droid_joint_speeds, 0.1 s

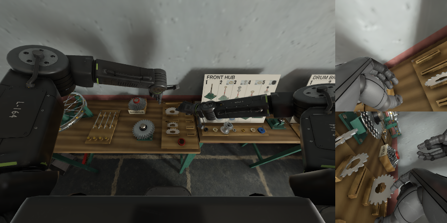R joints 90 41 -126 104 -6 -15 62, 542 -87 945, 50 5 -87, 25 95 20, 37, tips 13 6 104, 13 73 105, 6 37 62, -8 34 56, -18 33 50. L joints 102 20 -115 97 67 -71 99, 553 48 1031, -11 -1 -99, -96 -26 11, 18, tips 13 -24 105, 20 -54 105, 6 -55 105, -8 -34 55, -18 -32 50. Torso joints 812. Base. Head 0 52. Camera 130 0 1476, 61 0 -79, 0 -100 0

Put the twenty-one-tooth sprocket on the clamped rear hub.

[-0.32, 0.22, 0.16, -0.38, -0.75, 0.44, -0.55, 0.55, 0.000, 0.000, 0.000, 0.000, 0.000, 0.000, 0.000, 0.000, 0.000, 0.000, 0.000, 0.000, 0.000, 0.000, 0.000, -0.26, -0.79, -0.07, -0.80, -0.10, -0.03, -0.47, 0.78, 0.000, 0.000, 0.000, 0.000, 0.000, 0.000, 0.000, 0.000, 0.000, 0.000, 0.000, 0.000, 0.000, 0.000, 0.000, 0.000, 0.000, 0.000, 0.00, 0.00, 0.00]
